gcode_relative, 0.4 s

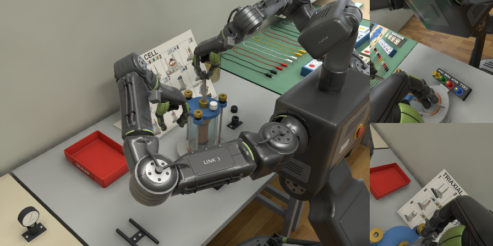R 380 76 321, 3 1 -100, 94 34 3, 1, tips 15 38 123, 23 53 125, 6 56 126, -10 43 56, -22 42 51. L 328 277 272, 0 1 -100, 35 94 1, 35, tips 15 -21 125, 24 -72 125, 7 -72 125, -10 -41 65, -21 -39 60. Base. Camera -288 909 965, 53 -59 -62, -74 -67 1

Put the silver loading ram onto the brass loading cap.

T1 G91 G1 X0.3 Y0.2 Z-27.1 A0.0 B0.0 C0.0 S0.0
T1 M100 (thumb) -1.6 -0.9 0.0
T1 M100 (index) 0.4 0.3 1.0
T1 M100 (middle) 0.0 -0.5 -0.9
T2 G91 G1 X0.0 Y0.0 Z0.0 A0.0 B0.0 C0.0 S35.8
